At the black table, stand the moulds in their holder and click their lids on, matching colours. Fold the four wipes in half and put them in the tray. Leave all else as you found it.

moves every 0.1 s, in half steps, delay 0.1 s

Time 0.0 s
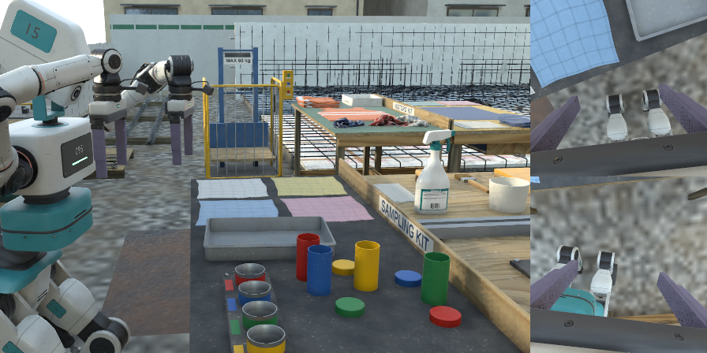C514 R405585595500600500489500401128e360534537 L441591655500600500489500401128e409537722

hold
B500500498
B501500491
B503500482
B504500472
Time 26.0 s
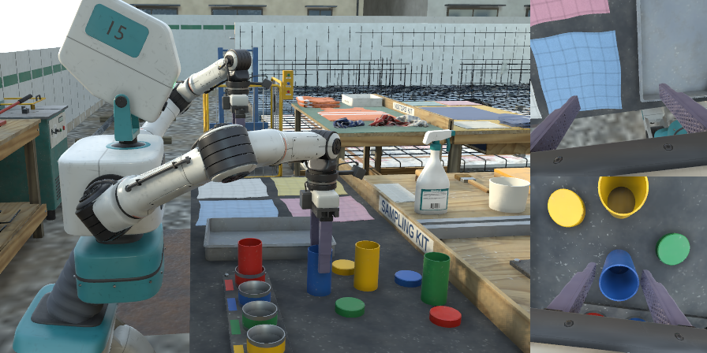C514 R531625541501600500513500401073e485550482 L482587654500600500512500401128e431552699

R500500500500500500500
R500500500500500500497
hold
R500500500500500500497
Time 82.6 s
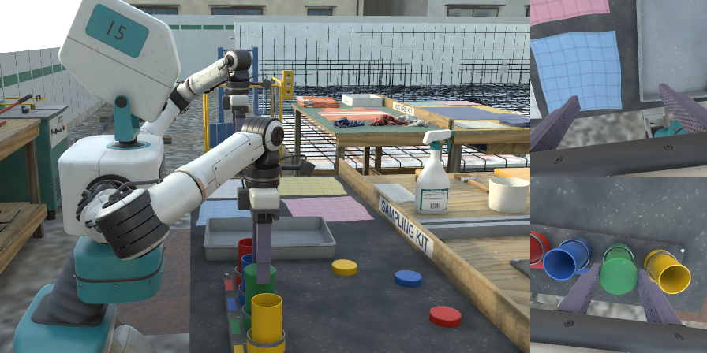C514 R499612498499600500512500401059e453568444 L482587654500600500512500401128e431552699

hold
hold
hold
R500502500
R500506500
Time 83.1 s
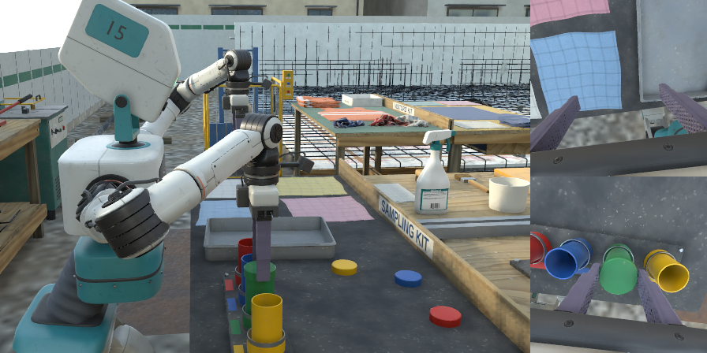C514 R499611498500600500512500401059e453568444 L482587654500600500512500401128e431552699

R500510500
R500510500
R500510500
R500508500
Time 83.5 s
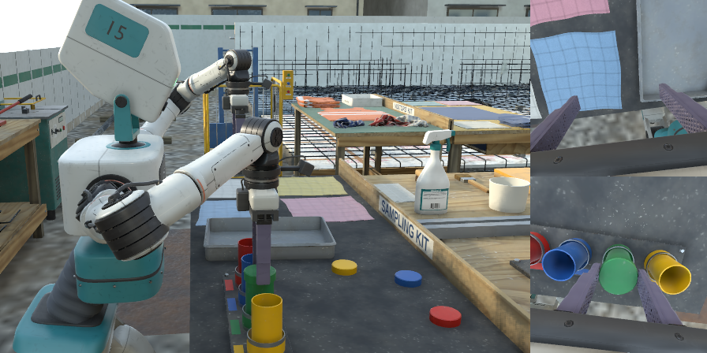C514 R499613498500600500512500401059e453569443 L482587654500600500512500401128e431552699

R500508500
R500510500498500500500
R500510500
R500510500
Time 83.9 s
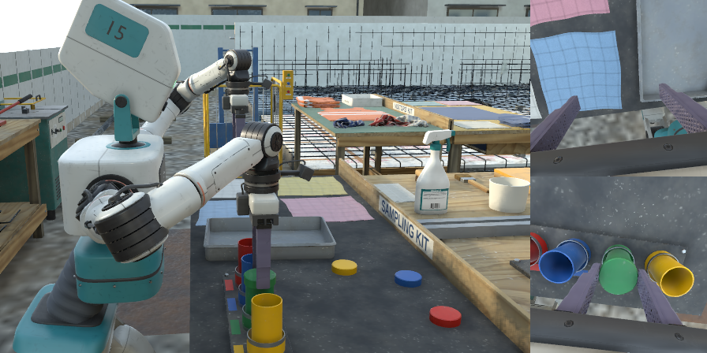C514 R499615498500600499512499401059e453570443 L482587654500600500512500401128e431552699

hold
R500500500
hold
hold
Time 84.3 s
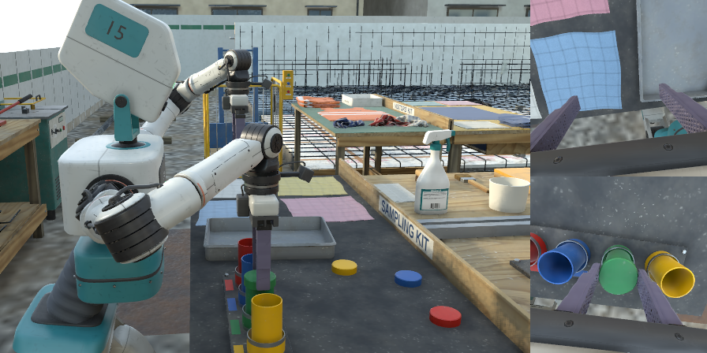C514 R499616498500600499512499401059e453570443 L482587654500600500512500401128e431552699

hold
hold
hold
R500500500500500500515
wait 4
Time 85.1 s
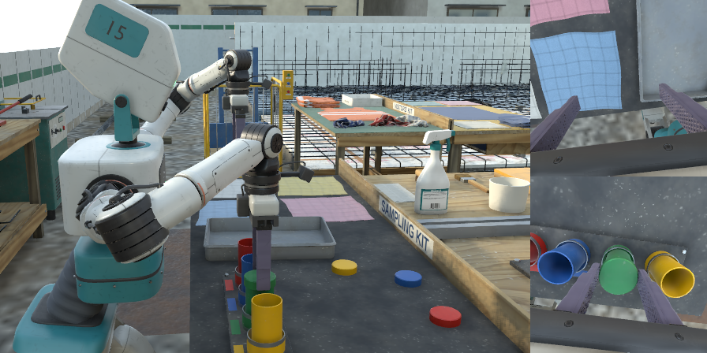C514 R499616498500600499512499401074e453570443 L482587654500600500512500401128e431552699

hold
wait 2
R500486500
R502472500502498500500
R504466501
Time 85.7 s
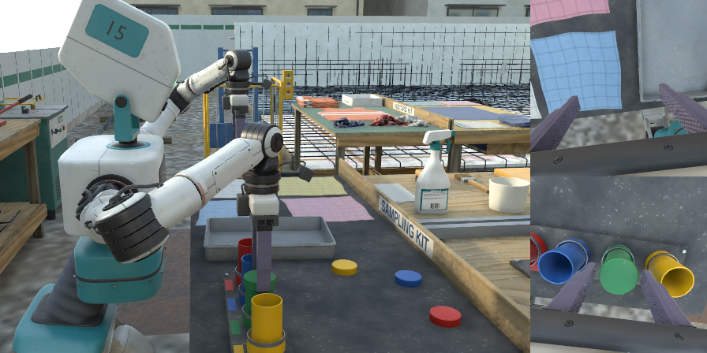C514 R499614498500600499512499401074e453569444 L482587654500600500512500401128e431552699

R507468503
R512474508
R520484518500500498503
R531490533501500496500
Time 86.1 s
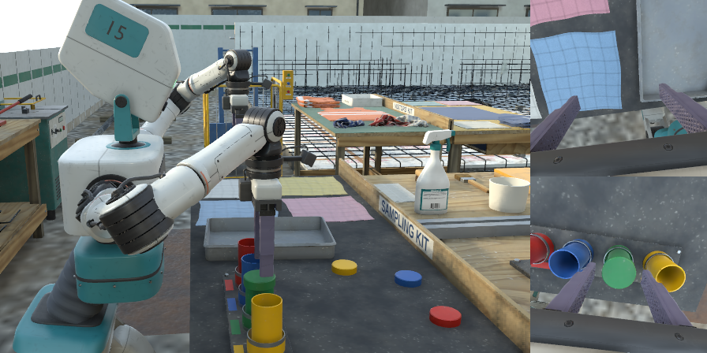C514 R501607499500600500512500401074e456565446 L482587654500600500512500401128e431552699

R541492545501500496504
R547494554501500496500
R551496561501500494506e543466542
R549496562501500494500e541466545
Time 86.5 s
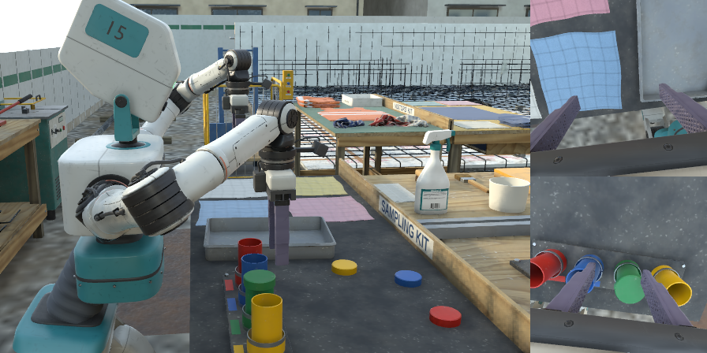C514 R510606510503600501513500401074e465559454 L482587654500600500512500401128e431552699

R547496560501500494500
R544500559
R539502555501500496500
R537504554501500496500
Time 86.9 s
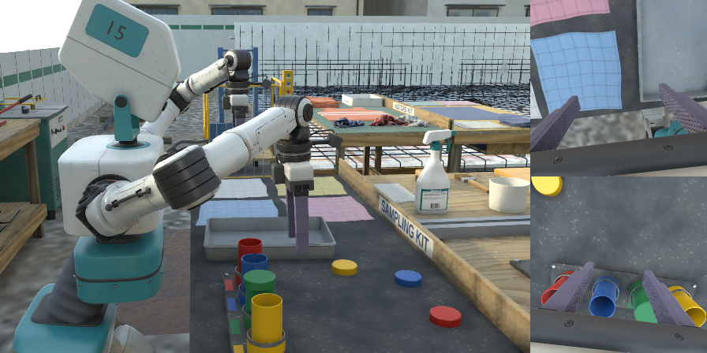C514 R520605523506600501513500401080e474554464 L482587654500600500512500401128e431552699

R535504554501500496500
R536508558501500496500
R534508559501500496500e528488548
R534510559501500496500e526488548
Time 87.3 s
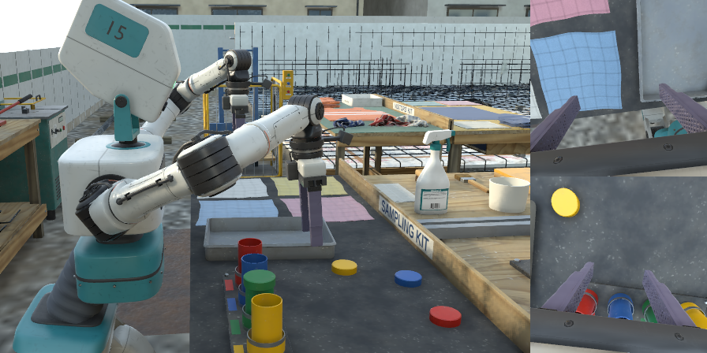C514 R528607535509600501513500401080e481552474 L482587654500600500512500401128e431552699

R534512557501500496500
R534516557501500496500
R531516555501500496500
R531516553501500496500
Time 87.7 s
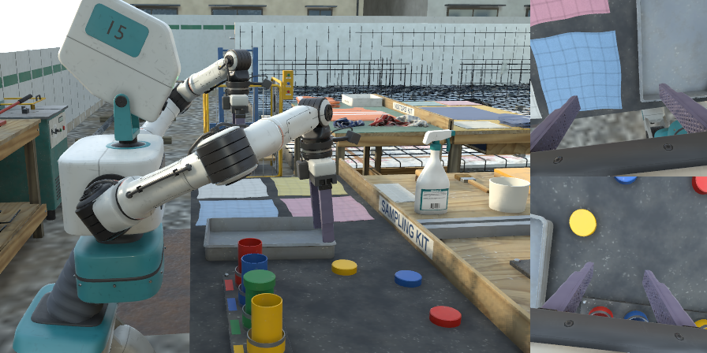C514 R534609546511599501512500401080e486551483 L482587654500600500512500401128e431552699

R530516551501500494500
R530520549
R527522546501500496500
R527526542
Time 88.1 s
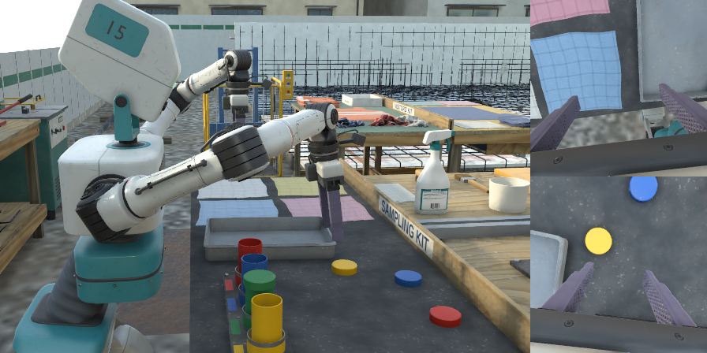C514 R541614559514599502512500401080e492553496 L482587654500600500512500401128e431552699

R524530538
R521536533502500498500
R518538527501500496500
R514536522
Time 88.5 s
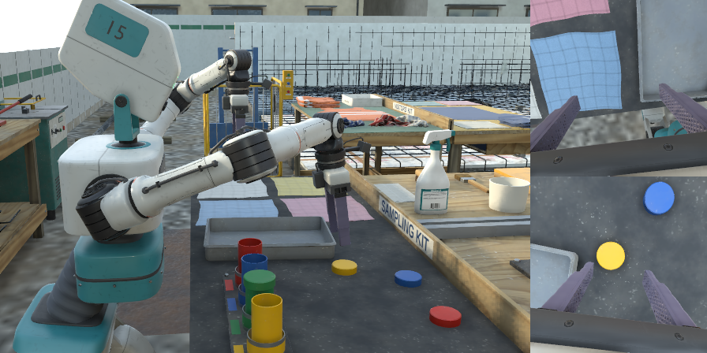C514 R546620566515599502512500401080e494556502 L482587654500600500512500401128e431552699

R510530518
R508522511
R505516507
R503508504
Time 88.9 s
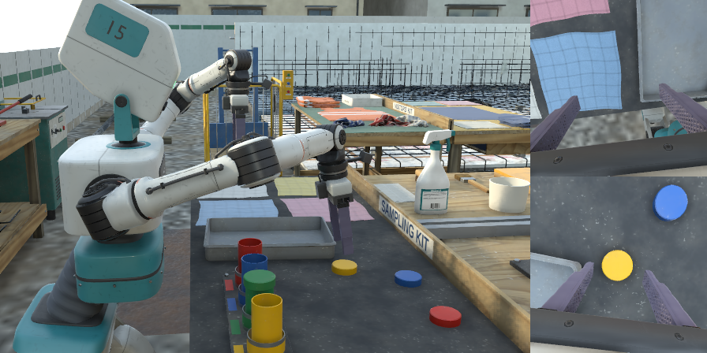C514 R548626570516599502512500401080e496560505 L482587654500600500512500401128e431552699

Re498496502
hold
hold
R500502500
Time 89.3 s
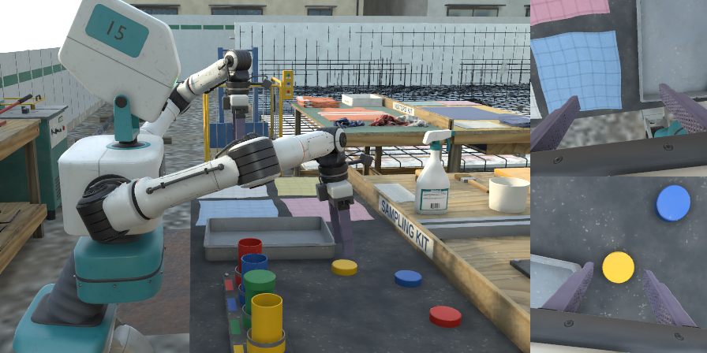C514 R549627570517599502512500401080e496560506 L482587654500600500512500401128e431552699

R502506500
R502510500500500500497
R502510502
R502510502
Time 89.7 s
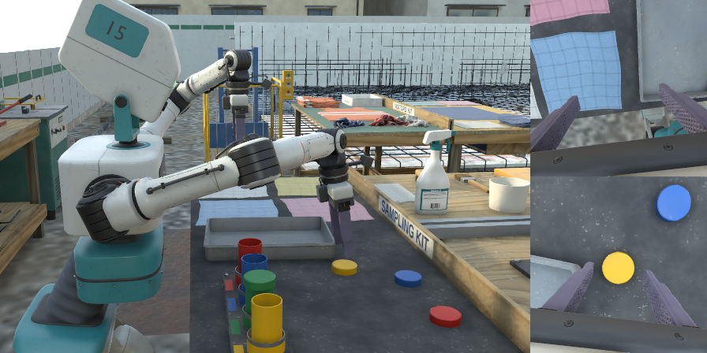C514 R549628570517599502512500401080e496560506 L482587654500600500512500401128e431552699

R502512500500500498500
R502512500
R502510500500500500496
R502510500
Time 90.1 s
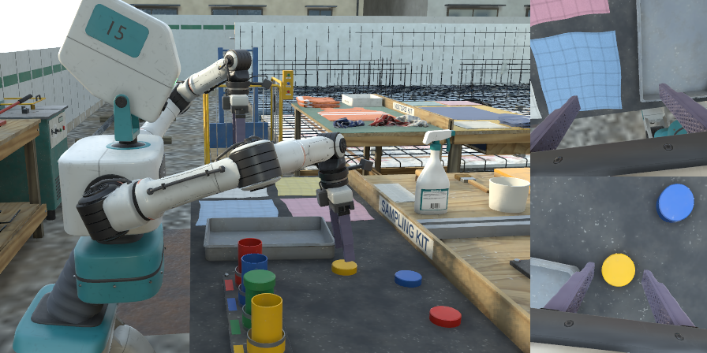C514 R549631570517598502512500401073e496561506 L482587654500600500512500401128e431552699

R502512500
R502512500
R502512500
R500512500
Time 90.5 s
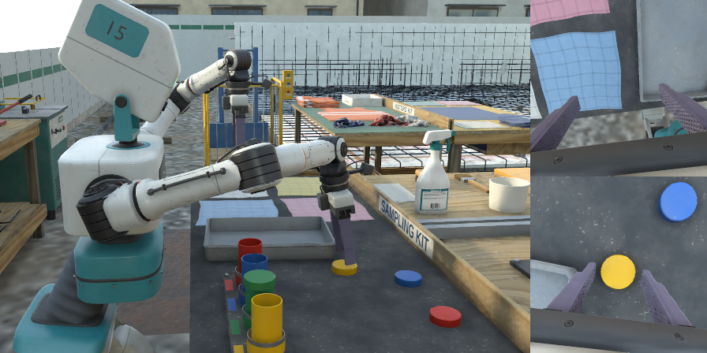C514 R550633570517599502512500401073e497563506 L482587654500600500512500401128e431552699

R500512500500500498497
R500510500500500498497
R500510500
R500512500
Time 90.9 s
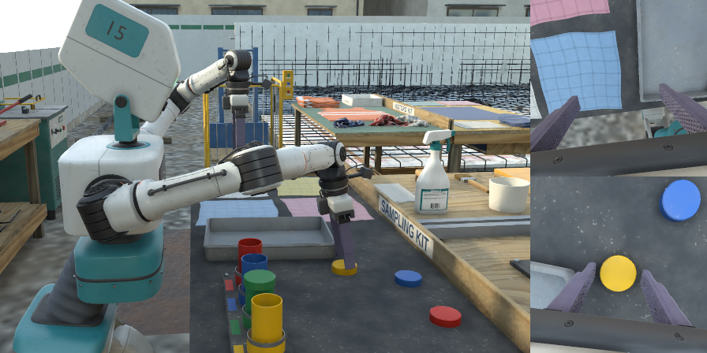C514 R550636570518598502512500401070e497564506 L482587654500600500512500401128e431552699

R500512500
R500512500
R500512500
R500510500
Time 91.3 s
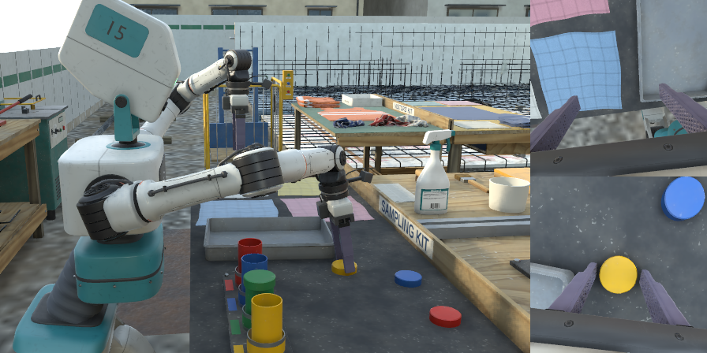C514 R550638570518598502512500401070e498565506 L482587654500600500512500401128e431552699

hold
hold
R500500500500500500493
hold
hold
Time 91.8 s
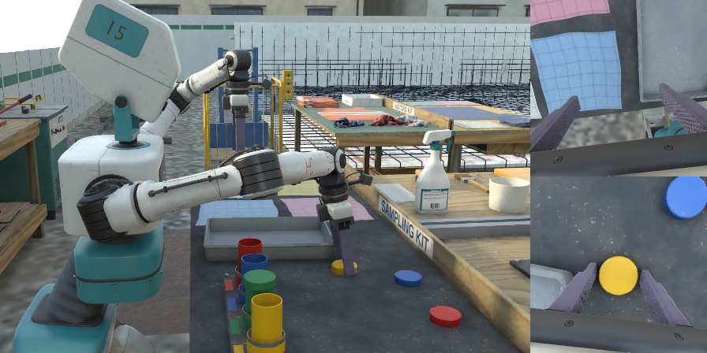C514 R550639570518598502512500401070e498565506 L482587654500600500512500401128e431552699

R500500500500500500493
hold
R500500500500500500493
hold
R500500500500500500493
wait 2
R498488498
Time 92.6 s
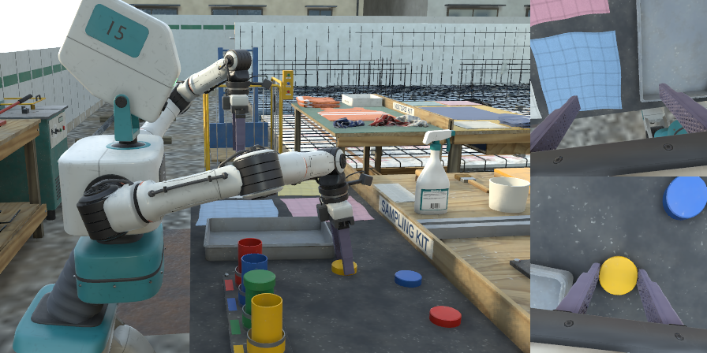C514 R550639570518598502512500401060e498565506 L482587654500600500512500401128e431552699

R497474495
R494462489
R491458487500500502500
R491452484
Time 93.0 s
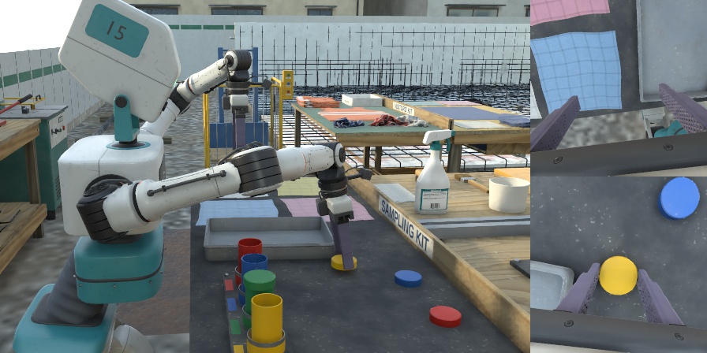C514 R549635569518598502512500401060e497563504 L482587654500600500512500401128e431552699

R489452478e488474482
R488458470e485472474
R485464464
R484468460
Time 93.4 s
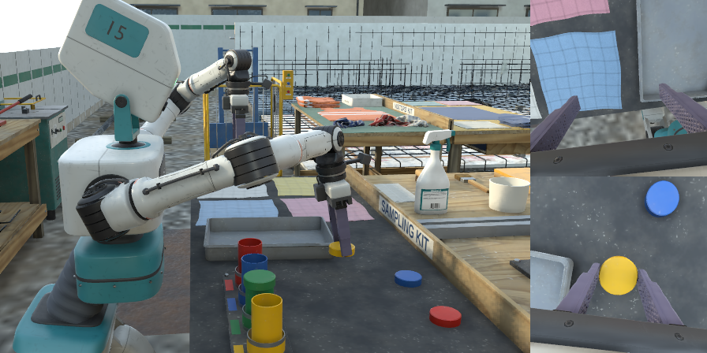C514 R547624563518598502512500401060e493556497 L482587654500600500512500401128e431552699

R483472454
R482474449
R481474445
R478476441
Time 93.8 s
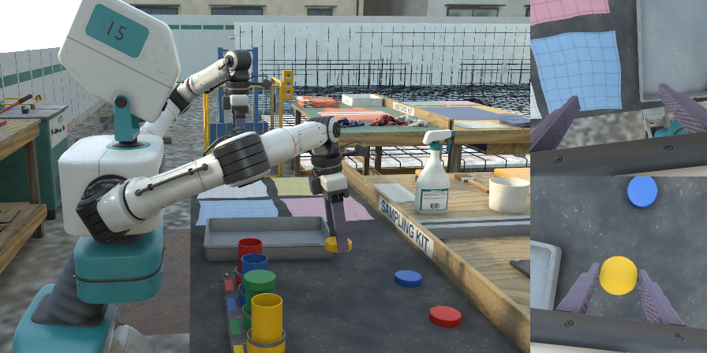C514 R543618553518598503512500401060e489554487 L482587654500600500512500401128e431552699

R480476439
R479478435
R477480433
R476482431e465498448
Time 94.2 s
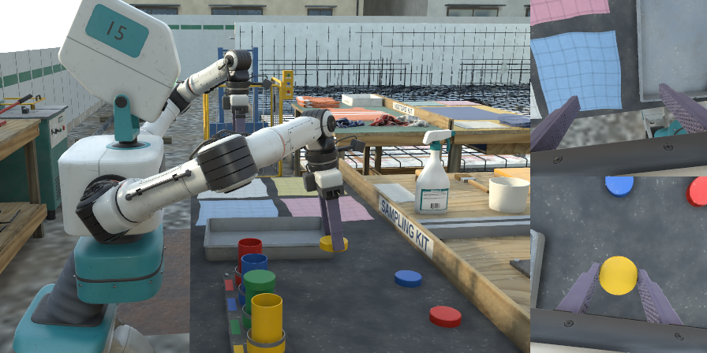C514 R538612539518598503512500401060e482554474 L482587654500600500512500401128e431552699

R476484431e464500450
R474486430e462506450
R474488430
R472488432
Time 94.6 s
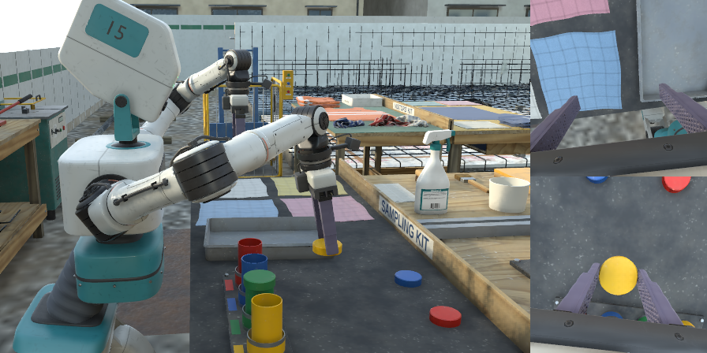C514 R533609524518598503512500401060e474556463 L482587654500600500512500401128e431552699

R472490432
R473492434
R471496436
R468498439
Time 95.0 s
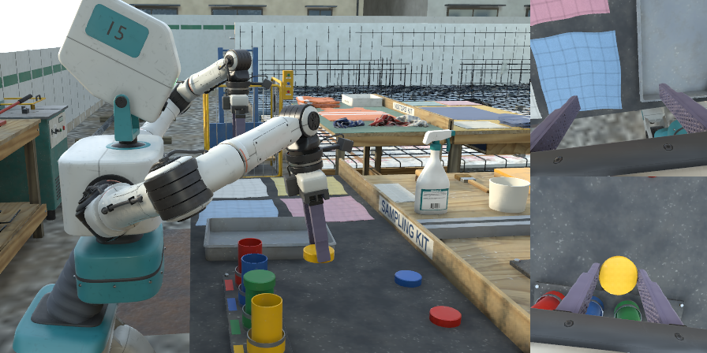C514 R527607509518598503512500401060e465561453 L482587654500600500512500401128e431552699

R468498443
R467500445
R464502444
R462500444
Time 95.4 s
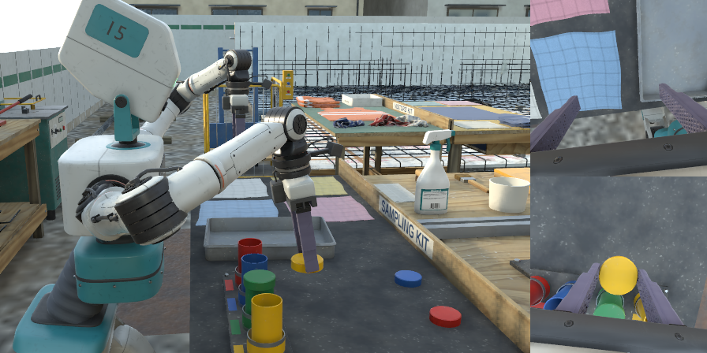C514 R520607497518598502512500401060e455567445 L482587654500600500512500401128e431552699

R461500447
R459502449
R460502451
R463502456
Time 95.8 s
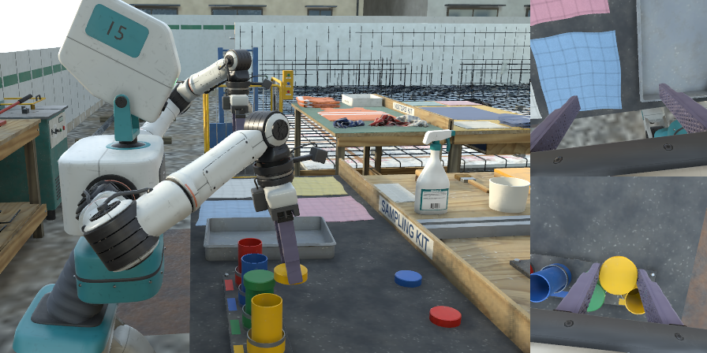C514 R511607485518598502512500401060e446575440 L482587654500600500512500401128e431552699

R468502463
R473502469
R478502474
R484502483
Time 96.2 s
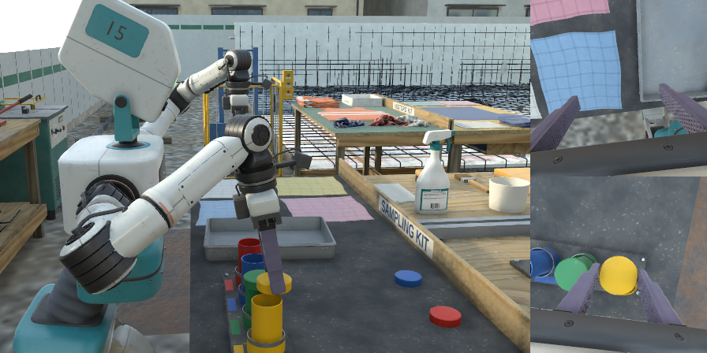C514 R505608477518598502512500401060e440580438 L482587654500600500512500401128e431552699

R489502488
hold
R500500498500500502500
hold
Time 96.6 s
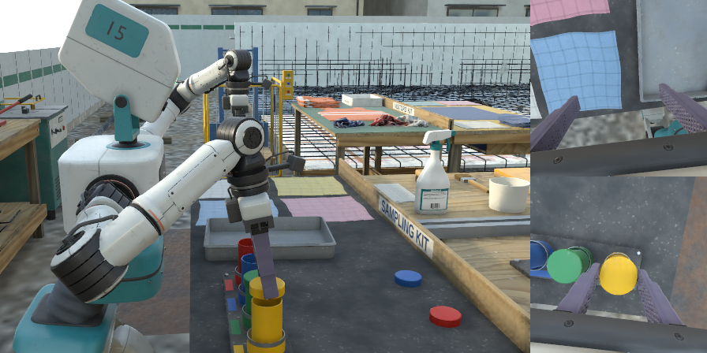C514 R503608475517598502512500401060e439581437 L482587654500600500512500401128e431552699

hold
hold
R500502500
R500504500
R500506500
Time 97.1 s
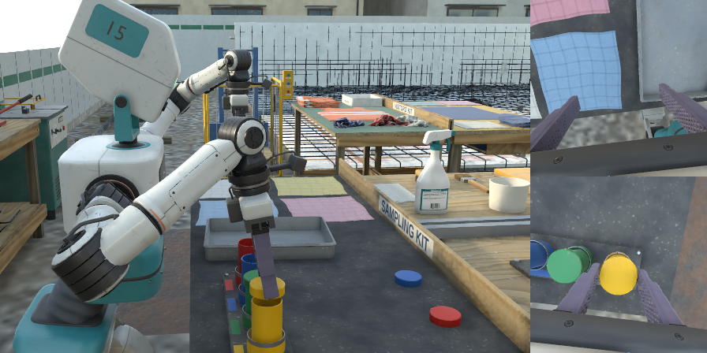C514 R503608475517599502512500401060e439581437 L482587654500600500512500401128e431552699

R502506500500500498500
R502506500
R500506500
R500506500
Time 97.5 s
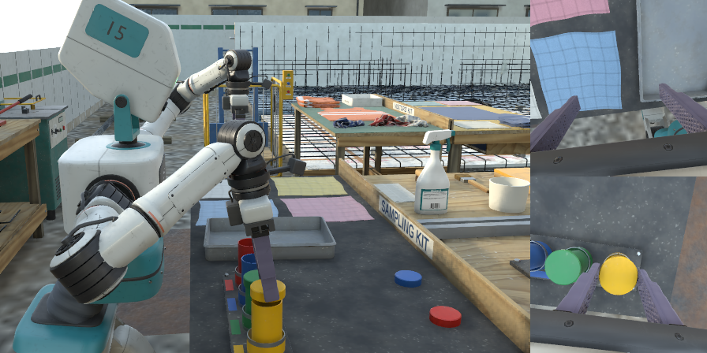C514 R503610475517598502512500401060e438582437 L482587654500600500512500401128e431552699

R500506500
R500506500
R500506500
R500506500
